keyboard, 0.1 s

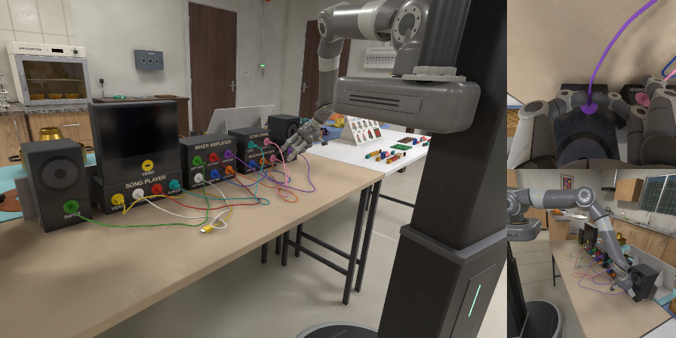R 231 376 1375, -38 87 31, -70 -6 -71, 5, tips 0 -18 159, 30 95 176, 0 10 162, -30 94 176. Base. Camera 437, 1 32 95, 100 -4 0

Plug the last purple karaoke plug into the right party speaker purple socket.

> a1 x5
